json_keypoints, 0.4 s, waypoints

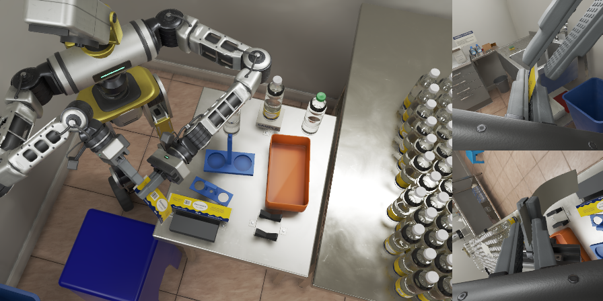R 476 -78 384, 72 26 -64, -61 -22 -77, 12. L 504 -83 356, 35 -94 0, -81 -30 -50, 2. Base. Camera 931 -81 1393, -37 21 -90, 49 87 0
{"right": {"points": [389.5, -110.2, 461.7, 485.3, -74.9, 396.7, 465.9, -82.0, 372.2]}, "left": {"points": [462.0, 29.8, 356.2, 495.1, -85.9, 350.8, 512.8, -79.4, 361.7]}, "base": [0.0, 0.0, 0.000]}

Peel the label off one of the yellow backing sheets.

{"right": {"points": [387.6, -104.8, 461.8, 484.6, -69.2, 398.2, 462.8, -77.1, 370.7]}, "left": {"points": [466.5, 31.1, 359.1, 502.2, -83.7, 351.5, 514.5, -79.1, 366.8]}, "base": [0.1, 0.1, 0.000]}
